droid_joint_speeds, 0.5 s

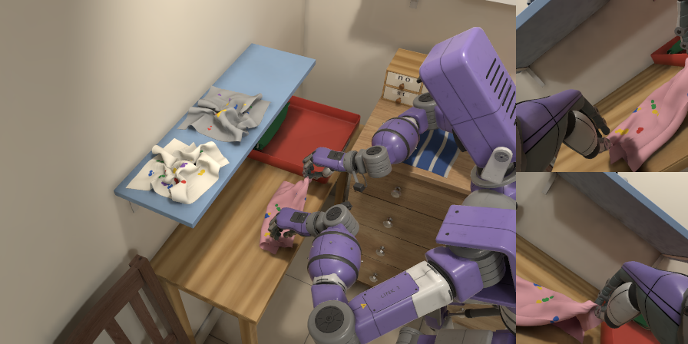R joints 94 36 -83 122 2 -82 82, 558 -38 105, 47 4 -88, 88 7 47, 0, tips 15 44 122, 21 57 125, 4 54 124, -12 52 122. L joints 97 56 -85 129 14 -78 86, 532 168 80, 31 3 -95, -95 -8 -31, 4, tips 14 -37 124, 22 -57 125, 4 -56 125, -12 -56 121. Torso joints 341. Base. Camera 145 840 1168, 38 -56 -73, -85 -53 -4

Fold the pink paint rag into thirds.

[0.00, 0.00, 0.00, 0.00, 0.00, 0.00, 0.00, 1.00, 0.000, 0.000, 0.000, 0.000, 0.000, 0.000, 0.000, 0.000, 0.000, 0.000, 0.000, 0.000, 0.06, -0.19, 0.05, -0.34, 0.48, 0.06, -0.21, 0.83, 0.001, 0.005, 0.002, 0.000, -0.005, 0.000, 0.000, -0.006, 0.000, 0.000, -0.006, 0.000, 0.000, 0.000, 0.000, 0.000]
